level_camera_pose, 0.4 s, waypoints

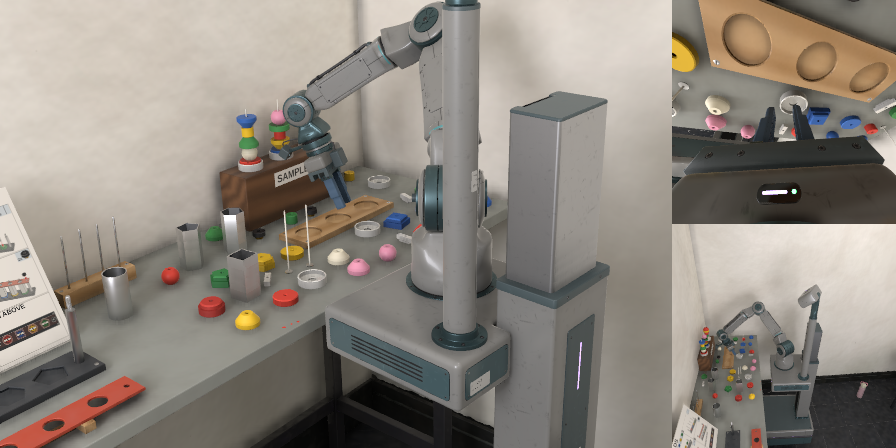R -20 708 1827, 35 93 -13, 35 0 94, 25. Base. Camera 789, -2 39 92, 100 5 0
R495677707535593487535500594025 B500500500

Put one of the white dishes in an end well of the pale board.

R507682706542591493516500599076
